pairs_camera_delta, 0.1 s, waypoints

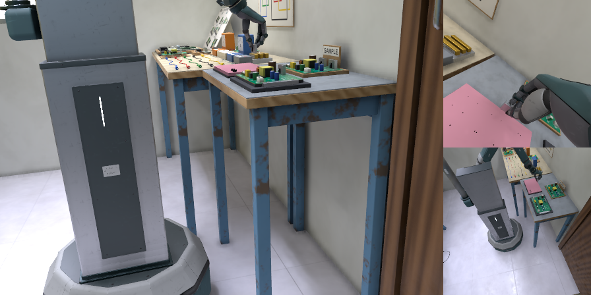R 118 -380 1430, 4 91 42, 97 -12 18, 5, tips 15 38 124, 23 57 125, 6 58 125. Base. Camera 993, -6 -95 -31

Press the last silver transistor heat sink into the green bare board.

position x=+1 y=+1 z=-2 rotation rx=+0.2 ry=+0.0 rz=+0.0 grip=-5 thumb thumb_x=+2 thumb_y=+18 thumb_z=-7 index index_x=-1 index_y=-8 index_z=-4 middle middle_x=-1 middle_y=-9 middle_z=-4 | base forward=-12 left=+0 turn_left=+0.0
